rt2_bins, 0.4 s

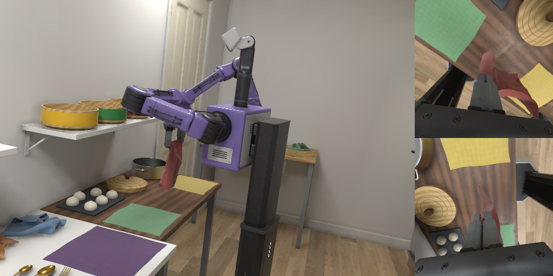R 379 -86 1085, -1 4 -100, -99 -17 0, 6. L 355 69 1092, 0 0 -100, 60 -80 0, 2. Base. Camera -567 1549 1457, 43 -88 -18, -88 -45 11

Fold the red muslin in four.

0 129 127 129 125 128 128 240 128 129 127 128 128 132 252 128 128 128
